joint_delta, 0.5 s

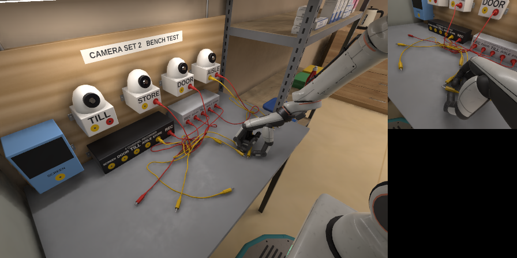R joints 44 21 126 -104 -63 99, 447 -124 798, -14 42 -90, 95 31 0, 7, tips 26 45 154, 25 87 156, 9 61 105, -14 57 94, -30 55 85. Torso joints 438. Base. Camera 240 401 1344, 55 -55 -63, -71 -71 0

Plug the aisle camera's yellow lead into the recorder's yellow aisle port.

R501506500503500496493t498505501i500492501m500501500r500500500l500500499 B500500500
